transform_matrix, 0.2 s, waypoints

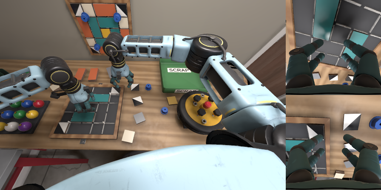R 492 0 93, 1 0 -100, -22 -98 -1, 42, tips 19 -29 131, 19 29 131, -19 29 131, -19 -30 131. L 408 182 86, -1 0 -100, 100 1 -1, 43, tips 19 30 131, 19 -29 131, -19 -29 131, -19 29 131. Base. Head -14 57. Camera 121 -14 531, 52 -13 -84, -25 -97 0
right matrix: 0.976 -0.217 0.008 0.492 -0.217 -0.976 0.005 0.000 0.007 -0.006 -1.000 0.093; gripper: 0.042; thumb: 0.019 -0.029 0.131; index: 0.019 0.029 0.131; middle: -0.019 0.029 0.131; ring: -0.019 -0.030 0.131
left matrix: -0.009 1.000 -0.005 0.408 1.000 0.009 -0.003 0.182 -0.003 -0.005 -1.000 0.086; gripper: 0.043; thumb: 0.019 0.030 0.131; index: 0.019 -0.029 0.131; middle: -0.019 -0.029 0.131; ring: -0.019 0.029 0.131
base: 0.000 0.000 0.000
head: -0.248 1.000

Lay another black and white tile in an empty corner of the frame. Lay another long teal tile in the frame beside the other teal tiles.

right matrix: 0.988 -0.157 -0.004 0.464 -0.157 -0.988 -0.002 -0.078 -0.004 0.002 -1.000 0.119; thumb: 0.019 -0.030 0.131
left matrix: -0.423 0.906 -0.005 0.441 0.906 0.423 -0.005 0.102 -0.003 -0.006 -1.000 0.095; thumb: 0.019 0.030 0.130
head: -0.246 0.999
